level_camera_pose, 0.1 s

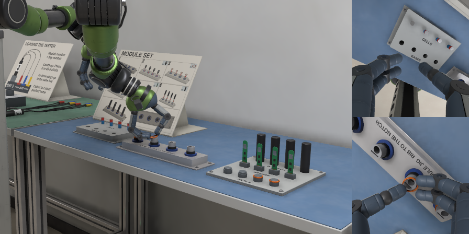R -58 338 1396, 33 94 -3, -94 33 -5, 12, tips 0 -14 129, 12 16 131, -12 14 131. L -267 222 1633, -1 100 0, 95 0 -30, 26, tips 0 22 145, 12 -21 147, -12 -21 147. Base. Camera 388, 0 20 98, 100 -2 0
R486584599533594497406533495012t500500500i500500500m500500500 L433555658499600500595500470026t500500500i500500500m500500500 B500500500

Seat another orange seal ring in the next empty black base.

R486585599528596497404528495000t500505497i500497498m500497498 L433555658499600500595501470026
